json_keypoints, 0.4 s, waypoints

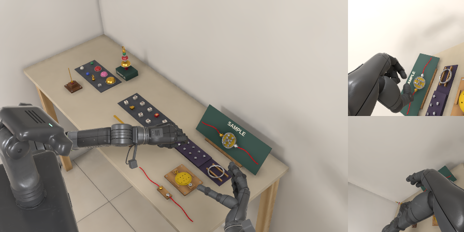R 466 -49 346, -28 94 17, 96 29 -5, 96, tips 15 -12 123, 21 106 124, 4 106 125, -13 107 122, -28 104 102. L 494 270 157, 65 11 -75, -70 46 -55, 4, tips 17 -33 106, 18 -61 108, 6 -43 74, -10 -40 66, -22 -39 59. Camera 115 -667 1228, 26 69 -68, 92 -39 -4
{"right": {"points": [500.1, -162.7, 326.0, 411.1, -66.3, 349.4, 521.9, -32.4, 343.5], "thumb": [14.9, -12.0, 123.1], "index": [21.1, 105.6, 124.2], "middle": [3.9, 106.3, 125.3], "ring": [-12.5, 106.7, 121.6], "little": [-28.1, 104.4, 102.2]}, "left": {"points": [415.9, 256.1, 246.2, 486.0, 275.1, 150.0, 502.8, 264.2, 163.0], "thumb": [17.5, -33.2, 106.2], "index": [18.2, -60.7, 107.8], "middle": [6.4, -43.5, 74.2], "ring": [-9.7, -40.2, 65.9], "little": [-21.5, -38.8, 59.5]}}

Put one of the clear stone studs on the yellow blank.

{"right": {"points": [500.0, -163.0, 326.0, 411.0, -66.5, 349.3, 521.8, -32.7, 343.5]}, "left": {"points": [405.3, 238.1, 215.6, 478.6, 260.9, 122.6, 494.7, 248.1, 135.3], "thumb": [17.2, -33.0, 106.7], "index": [18.1, -60.8, 107.9], "middle": [6.1, -43.6, 73.9], "ring": [-9.8, -41.0, 65.9], "little": [-20.5, -38.8, 59.6]}}
